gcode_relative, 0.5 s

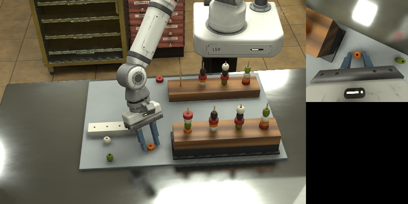R 690 -267 926, 30 22 -93, 58 -81 0, 34. Camera 1651 -162 1930, -75 -7 -65, -6 100 -4

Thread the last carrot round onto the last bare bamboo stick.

G91 G1 X0.2 Y0.5 Z1.0 A0.0 B0.0 C0.0 S11.8
